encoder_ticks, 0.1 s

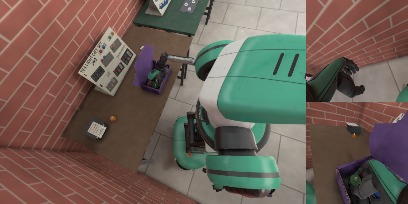R joints -20 27 25 112 66 -72 -23, 346 -332 858, -10 32 -94, 96 29 0, 19, tips 15 23 124, 15 69 125, 6 45 63, -10 42 56, -22 42 51. L joints -38 9 -14 58 -56 -46 156, -69 332 503, -2 -1 -100, -1 -100 1, 46, tips 15 -16 125, 21 -77 125, 4 -77 125, -12 -78 122, -27 -79 109. Torso joints 335. Base. Camera 221 174 1784, 14 -37 -92, -99 -2 -14
1816,2354,2328,3323,2795,1227,1786,19,15,23,124,15,69,125,6,45,63,-10,42,56,-22,42,51,1619,2155,1885,2710,1414,1521,3824,46,15,-16,125,21,-77,125,4,-77,125,-12,-78,122,-27,-79,109,335,0,0,2048

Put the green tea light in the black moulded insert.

1816,2354,2324,3322,2786,1231,1790,4,16,36,121,17,56,122,6,45,63,-11,43,56,-21,42,51,1619,2155,1885,2710,1414,1521,3824,46,15,-16,125,21,-78,125,4,-77,125,-12,-78,122,-27,-80,109,335,0,0,2048
